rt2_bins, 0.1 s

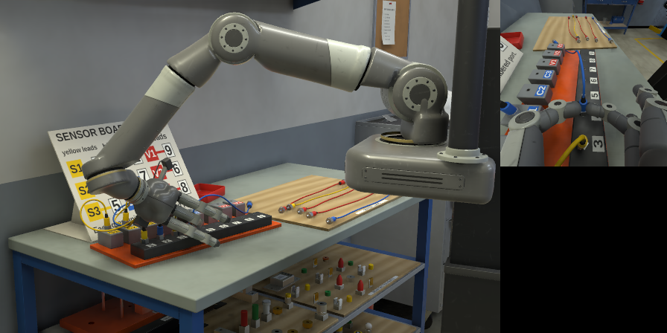R 562 49 63, -32 -78 -54, -92 39 -1, 6, tips 0 -16 158, 30 95 177, 0 13 160, -30 95 177. Base. Camera -159 1385 506, 38 -90 -20, -92 -39 1

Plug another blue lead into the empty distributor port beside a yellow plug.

0 128 129 128 129 128 129 255 128 128 128 128 128 128 128 128 128 128 128 128 128 128 128
